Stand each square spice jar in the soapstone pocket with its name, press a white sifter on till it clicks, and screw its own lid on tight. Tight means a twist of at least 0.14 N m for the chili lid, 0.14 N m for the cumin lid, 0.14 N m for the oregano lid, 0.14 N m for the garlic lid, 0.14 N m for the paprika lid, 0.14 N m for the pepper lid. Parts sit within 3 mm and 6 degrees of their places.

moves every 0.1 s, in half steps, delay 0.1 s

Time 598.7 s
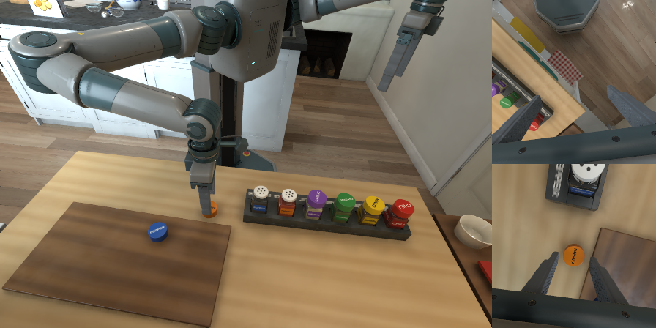C543 R480639362500600500496500400060e400554385 L605572421500600500566500575128e635517500

hold
hold
R502518504
R502536504
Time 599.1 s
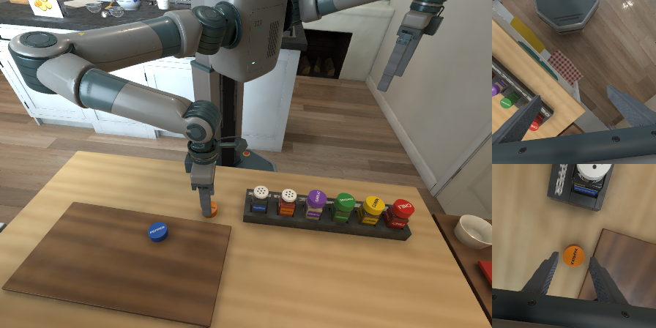C543 R480639362500600500499500400060e400554385 L605572421500600500566500575128e635517500

R502544504
R500538502
R500524502
hold
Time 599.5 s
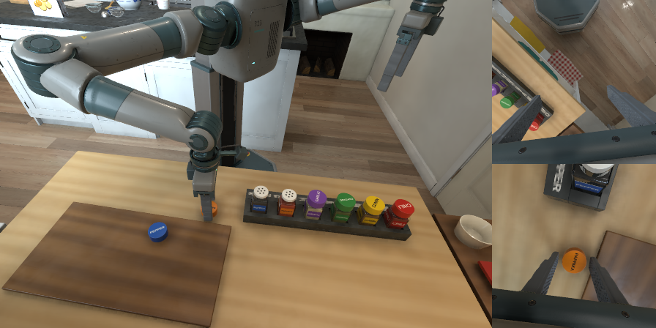C543 R480646362500600500499500400060e401555384 L605572421500600500566500575128e635517500

hold
hold
hold
R500498502500500500460
R500498502500500500460
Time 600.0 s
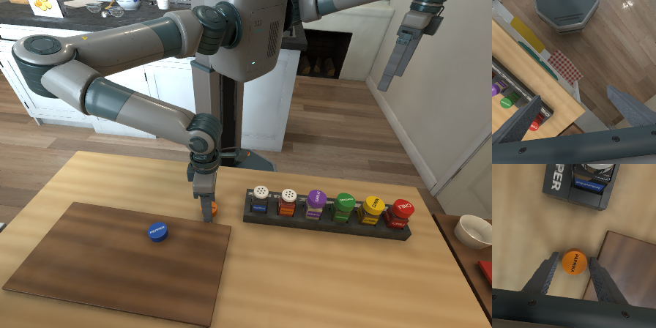C543 R480647362500600500499500400060e401555384 L605572421500600500566500575128e635517500

R500498502500500500460
R500498502500500500490
R500486502500498500490
R502466502500496500490
R506440502498478500500
